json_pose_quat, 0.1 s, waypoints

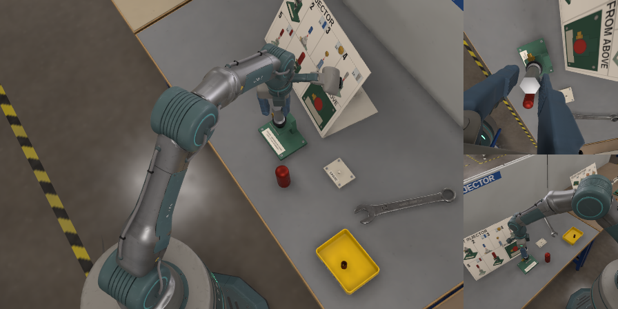R 516 383 183, 0 0 -100, 92 -40 0, 39. Base. Camera 347 -415 1680, -1 43 -90, 94 -31 -16
{"arm": {"position": [0.516, 0.383, 0.183], "rotation": [0.000, -0.836, -0.549, -0.001], "gripper": 0.039}, "base": [0.000, 0.000, 0.000]}

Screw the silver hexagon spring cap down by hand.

{"arm": {"position": [0.518, 0.395, 0.183], "rotation": [-0.003, -0.595, -0.804, -0.002], "gripper": 0.040}, "base": [-0.001, 0.000, 0.000]}
